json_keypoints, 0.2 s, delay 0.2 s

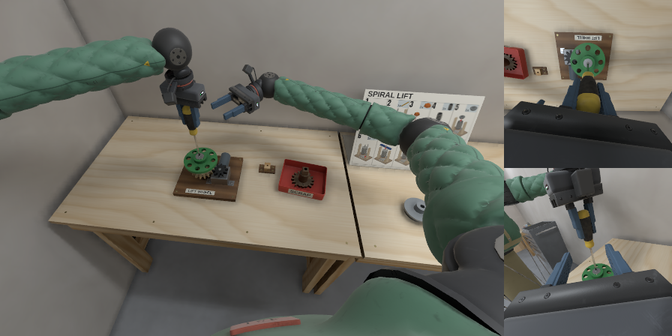R 760 -125 281, -35 93 -7, 94 35 0, 62. L 722 -24 289, 2 0 -100, 60 80 1, 29. Base. Head -18 49. Camera 139 -27 721, 62 -20 -76, -31 -95 0
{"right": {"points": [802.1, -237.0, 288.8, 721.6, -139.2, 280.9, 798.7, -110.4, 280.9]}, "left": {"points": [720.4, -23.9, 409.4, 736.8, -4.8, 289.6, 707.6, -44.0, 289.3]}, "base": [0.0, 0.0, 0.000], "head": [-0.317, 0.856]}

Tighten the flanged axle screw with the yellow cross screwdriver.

{"right": {"points": [802.3, -237.0, 288.7, 721.8, -139.2, 280.9, 798.9, -110.4, 280.8]}, "left": {"points": [719.0, -24.5, 415.9, 724.2, -14.5, 296.0, 719.1, -34.3, 295.9]}, "head": [-0.314, 0.854]}
